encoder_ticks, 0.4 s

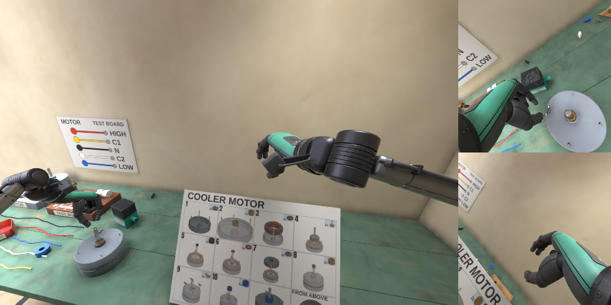R joints 90 66 -68 133 38 -65 65, 519 -145 1178, 57 11 -82, 81 14 58, 43, tips 15 18 124, 24 75 125, 6 75 125, -10 40 66, -21 39 59. L joints 61 45 -31 55 69 -75 -22, 619 418 935, -14 -9 -99, -95 29 11, 9, tips 15 -29 125, 16 -63 126, 6 -44 74, -10 -40 66, -21 -40 59. Torso joints 274. Base. Camera 137 -8 1367, 92 -9 -37, -9 -100 1
3075,2802,1274,3563,2482,1307,2787,43,15,18,124,24,75,125,6,75,125,-10,40,66,-21,39,59,2745,2562,1699,2670,2834,1196,1798,9,15,-29,125,16,-63,126,6,-44,74,-10,-40,66,-21,-40,59,274,0,0,2048

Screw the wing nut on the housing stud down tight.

3075,2803,1274,3564,2482,1307,2788,43,15,18,124,24,75,125,6,75,125,-10,41,66,-21,39,59,2739,2595,1706,2776,2822,1152,1899,10,15,-29,125,15,-63,126,6,-44,73,-10,-40,66,-21,-40,59,274,0,0,2048
